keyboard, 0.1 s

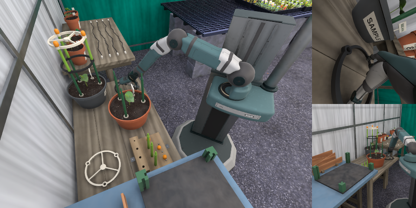R -228 803 904, -3 93 38, -100 -4 2, 87, tips 15 -26 117, 21 119 118, 5 33 83. Base. Camera 813, 1 74 67, 100 -1 0

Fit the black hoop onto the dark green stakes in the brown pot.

> f1 k3 e3 j1 z9
